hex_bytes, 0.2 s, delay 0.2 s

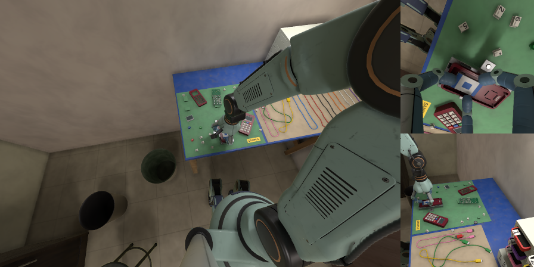R 120 595 262, 0 100 2, -19 -2 98, 40, tips 0 -28 133, 24 14 132, -25 14 132. Base. Camera 619, 0 91 41, 100 0 0

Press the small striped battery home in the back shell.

84E84F7D781C8067FFB7B800800800800800800800800800800800800
